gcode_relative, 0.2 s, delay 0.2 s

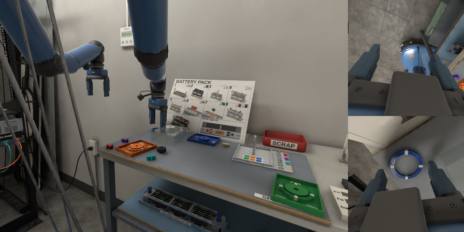R 597 -18 48, 0 0 -100, -51 -86 0, 79. L 569 308 177, 0 0 -100, 0 -100 0, 94. Base. Camera -188 -376 261, 93 32 -20, 33 -94 3

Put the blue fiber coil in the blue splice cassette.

T1 G91 G1 X0.0 Y-0.1 Z-8.2
